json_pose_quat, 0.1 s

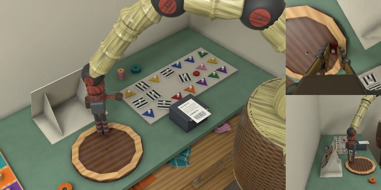R 669 231 42, 0 0 -100, 64 -77 1, 24. Camera -24 866 1066, 44 -58 -68, -82 -57 -5
{"arm": {"position": [0.669, 0.231, 0.042], "rotation": [0.003, 0.941, 0.337, 0.001], "gripper": 0.024}}

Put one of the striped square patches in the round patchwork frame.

{"arm": {"position": [0.670, 0.231, 0.053]}}
